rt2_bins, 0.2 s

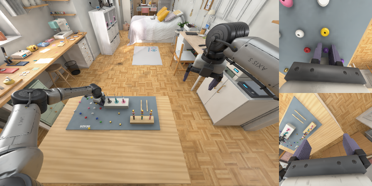R 624 -13 431, 0 0 -100, 0 -100 0, 94. L 460 582 22, 0 0 -100, 95 32 0, 23. Base. Camera 227 41 702, 56 35 -75, 53 -85 0

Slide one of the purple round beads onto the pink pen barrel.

0 128 128 128 128 128 128 0 128 128 128 128 128 128 225 128 128 128
